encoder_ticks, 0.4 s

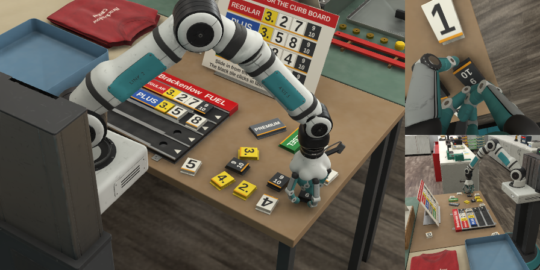R joints 51 43 97 1 39 119, 419 -433 23, 2 0 -100, -99 -16 -2, 63, tips 0 -53 146, -20 7 93, 19 26 147, -19 27 147, 13 4 121. Torso joints 665. Base. Camera -823 -895 1280, 65 42 -63, 54 -84 0
2624,2540,3154,2059,2489,3406,63,0,-53,146,-20,7,93,19,26,147,-19,27,147,13,4,121,665,0,0,2048

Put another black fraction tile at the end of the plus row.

2625,2541,3154,2059,2487,3405,52,0,-46,148,-20,6,93,16,23,147,-16,23,147,14,5,119,665,0,0,2048
